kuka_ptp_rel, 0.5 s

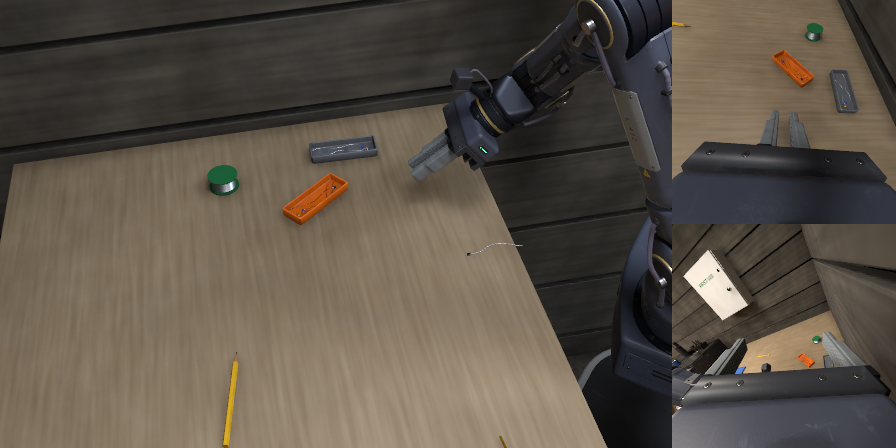R joints -7 -3 0 112 80 42 96, 465 -68 351, 58 81 -7, 73 -55 -41, 110. L joints -34 32 -4 118 95 -59 128, 486 146 64, 62 46 -64, 60 -80 0, 14. Torso joints 381. Camera 3 1052 903, 43 -60 -68, -84 -54 -5

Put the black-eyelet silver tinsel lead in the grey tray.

R: PTP_REL {A1 0.02, A2 0.10, A3 -0.02, A4 -0.07, A5 0.01, A6 0.02, A7 -0.01}
L: PTP_REL {A1 -2.36, A2 -9.56, A3 0.46, A4 14.14, A5 8.80, A6 -6.21, A7 9.59}
